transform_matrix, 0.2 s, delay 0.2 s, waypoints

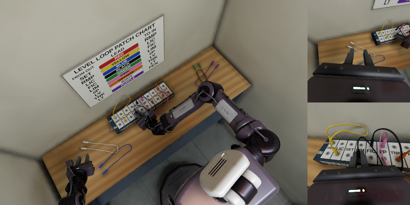R 598 31 59, 86 18 -48, 20 -98 0, 10. L 496 385 237, 67 -24 -70, -34 -94 0, 29. Base. Camera 140 148 1319, 34 -17 -93, -57 -82 -5
right matrix: 0.469 0.200 0.860 0.598 0.092 -0.980 0.178 0.031 0.878 -0.004 -0.478 0.059; gripper: 0.010
left matrix: 0.660 -0.337 0.671 0.496 -0.237 -0.941 -0.240 0.385 0.713 0.000 -0.701 0.237; gripper: 0.029
base: 0.000 0.000 0.000

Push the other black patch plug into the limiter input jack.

right matrix: 0.513 0.210 0.833 0.597 0.111 -0.978 0.178 0.029 0.852 0.001 -0.524 0.053; gripper: 0.000
left matrix: 0.661 -0.337 0.671 0.498 -0.237 -0.941 -0.240 0.385 0.712 0.000 -0.702 0.237
base: 0.000 0.000 0.001
